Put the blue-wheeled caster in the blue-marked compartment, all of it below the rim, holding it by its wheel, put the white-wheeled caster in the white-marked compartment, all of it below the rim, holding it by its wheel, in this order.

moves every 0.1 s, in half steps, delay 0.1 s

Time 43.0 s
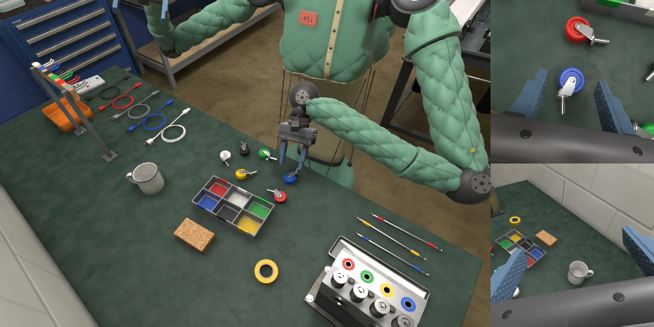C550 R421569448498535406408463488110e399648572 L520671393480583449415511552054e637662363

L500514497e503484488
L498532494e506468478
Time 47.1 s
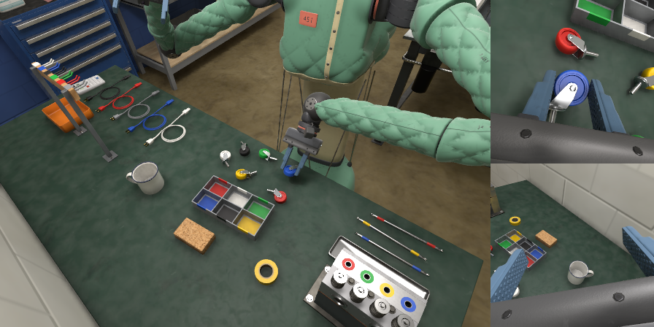C550 R422569448498535407408463488110e399648572 L518672390458573446414488550039e629597337

L423460476493468500500e384494500
L412482471490468500500e374504506
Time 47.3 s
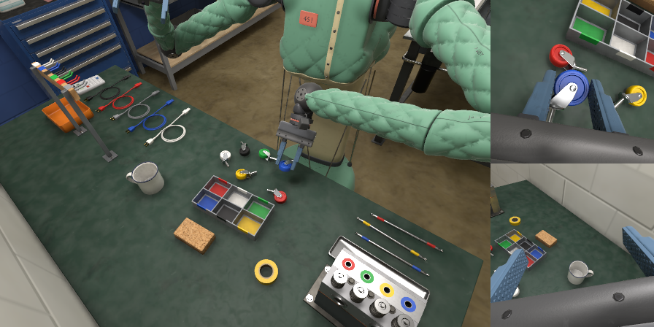C550 R421569448498535407408463488110e399648572 L511664387467572439408489537039e613593336

L410492471488468501500e359474513
Re500502500 L411496473487468500500e345430521
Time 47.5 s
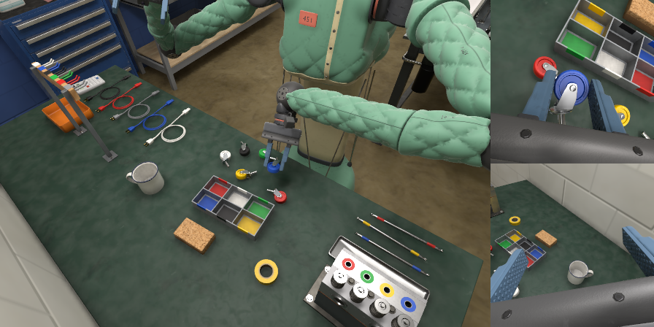C550 R421569448498536407408463488110e399648572 L501663384475570433404491527039e599591337

L410494471486468501500e339410533
L411496473484468499500e343422545
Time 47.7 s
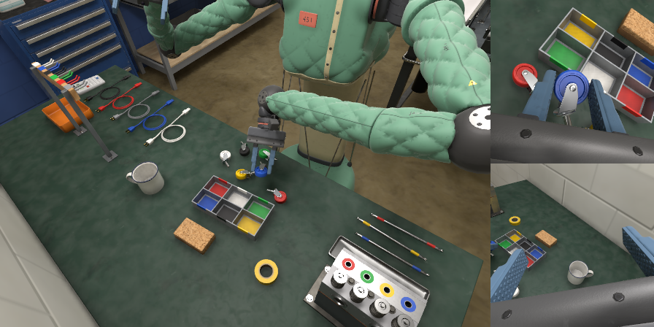C550 R421569448498536407408463488110e399648572 L491663380483566427402492516039e583582340

L411498473485466497500e355450551
L412500471484468495500e373484552
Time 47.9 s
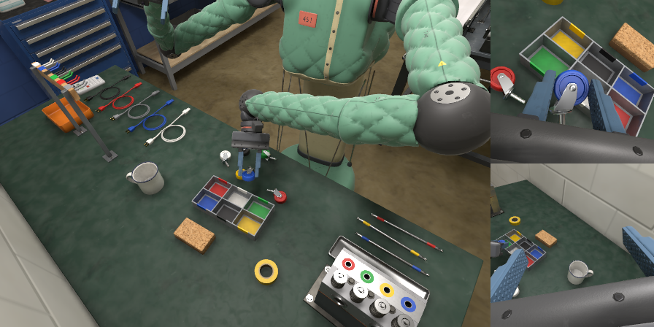C550 R421569448498535407408463488110e399648572 L484663378489563423401492507039e575578342

L415504472482470493500e374486559
L421506472481470492500e380496564
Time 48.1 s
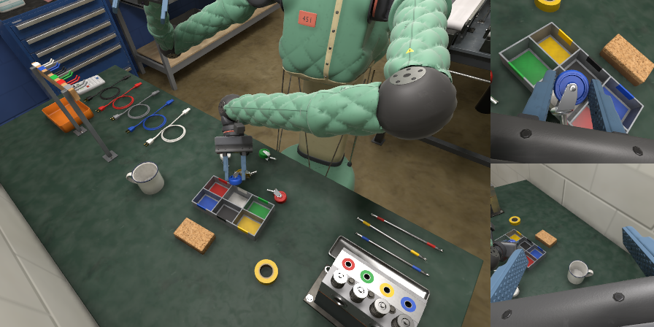C550 R421569448498535407408463488110e398648572 L474663375501558419400494495039e561575348

L422504477481472492500e378494571
L434514483483474491500e391506571
